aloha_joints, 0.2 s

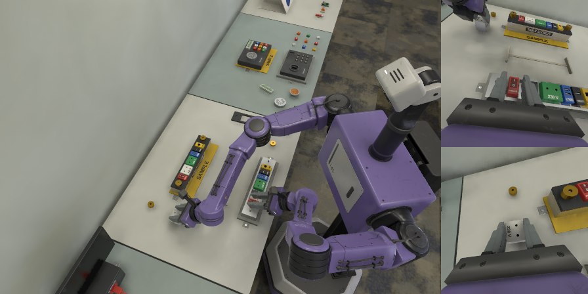R joints 79 4 84 60 7 98 67, 686 -63 46, 60 -39 -70, -54 -84 0, 37. L joints 107 7 52 131 -7 85 99, 391 -65 65, 72 -42 -55, -50 -86 0, 32. Torso joints 745. Base. Camera 609 479 1178, -10 -59 -80, -99 15 1
[1.873, 0.124, 0.908, 2.289, -0.126, 1.481, 1.730, 0.34, 1.374, 0.078, 1.474, 1.042, 0.122, 1.714, 1.177, 0.40, 0.745, 0.000, 0.000, 0.000]

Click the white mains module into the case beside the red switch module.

[1.997, 0.296, 0.991, 2.387, 0.128, 1.332, 1.622, 0.34, 1.431, 0.205, 1.499, 1.261, 0.161, 1.661, 1.080, 0.30, 0.744, 0.000, 0.000, 0.000]
